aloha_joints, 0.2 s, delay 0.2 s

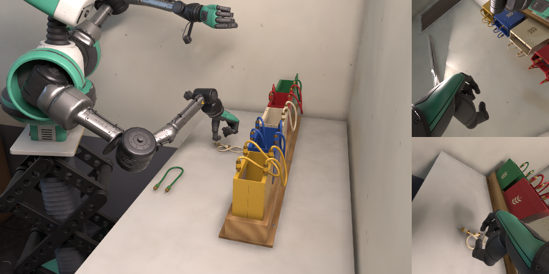R joints 60 26 -58 91 48 -67 15, 565 -9 40, 0 -1 -100, 78 62 0, 10, tips 17 29 106, 18 65 108, 7 43 74, -10 40 66, -21 39 60. L joints 150 46 -133 105 147 2 -109, 631 92 428, 99 -8 -12, 8 100 -1, 10, tips 18 -29 107, 18 -65 107, 7 -43 74, -10 -40 66, -22 -39 59. Torso joints 248. Base. Camera 344 -1263 641, 11 90 -42, 99 -13 -1
[2.621, 0.805, -2.317, 1.825, 2.561, 0.039, -1.902, 0.11, 0.018, -0.029, 0.107, 0.018, -0.065, 0.107, 0.007, -0.043, 0.074, -0.010, -0.040, 0.066, -0.022, -0.039, 0.059, 1.056, 0.448, -1.006, 1.594, 0.832, -1.175, 0.256, 0.11, 0.017, 0.029, 0.106, 0.018, 0.065, 0.108, 0.007, 0.043, 0.074, -0.010, 0.040, 0.066, -0.021, 0.039, 0.060, 0.248, 0.000, 0.000, 0.000]

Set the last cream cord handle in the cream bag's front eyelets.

[2.619, 0.806, -2.316, 1.825, 2.561, 0.038, -1.902, 0.11, 0.018, -0.029, 0.107, 0.018, -0.065, 0.107, 0.007, -0.043, 0.073, -0.010, -0.040, 0.066, -0.021, -0.039, 0.059, 1.045, 0.427, -1.020, 1.586, 0.824, -1.160, 0.245, 0.10, 0.017, 0.029, 0.107, 0.018, 0.065, 0.108, 0.007, 0.043, 0.073, -0.010, 0.040, 0.065, -0.021, 0.039, 0.060, 0.248, 0.000, 0.000, 0.000]
